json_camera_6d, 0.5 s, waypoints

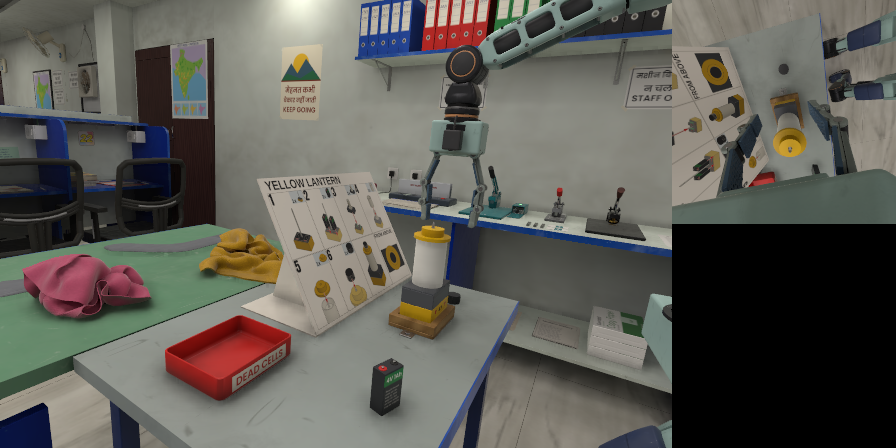R 229 -20 773, -6 97 22, 85 17 -51, 82. Base. Camera 337, 6 -98 -21
{"arm": {"position": [0.229, -0.020, 0.773], "rotation": [0.529, -0.160, 0.834, 0.847, 0.166, -0.505], "gripper": 0.082}, "base": [0.000, 0.000, 0.000]}

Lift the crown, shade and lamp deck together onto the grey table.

{"arm": {"position": [0.189, -0.039, 0.715], "rotation": [0.556, -0.150, 0.817, 0.829, 0.167, -0.534], "gripper": 0.085}, "base": [0.000, 0.000, 0.000]}
